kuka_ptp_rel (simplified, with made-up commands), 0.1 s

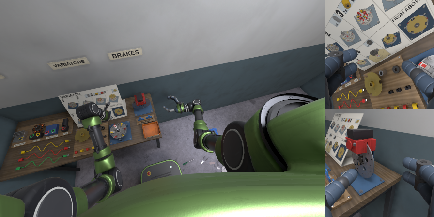R joints 23 13 56 75 -106 -30, 577 -182 169, 68 73 -5, 73 -67 16, 66, tips 0 -42 145, 12 41 146, -12 41 146. L joints 6 2 116 12 -106 43, 562 283 254, 63 31 -72, -41 -65 -64, 65, tips 0 42 145, 12 -41 146, -12 -41 146. Torso joints 813. Base. Camera 98 -18 951, 48 -13 -87, -26 -97 0

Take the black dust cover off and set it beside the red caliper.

R: PTP_REL {A1 -0.49, A2 -2.23, A3 5.42, A4 -0.72, A5 1.49, A6 5.43}
R: GRIP(66.3)
L: PTP_REL {A1 -2.71, A2 2.40, A3 -1.66, A4 2.33, A5 0.11, A6 7.86}
L: GRIP(65.8)
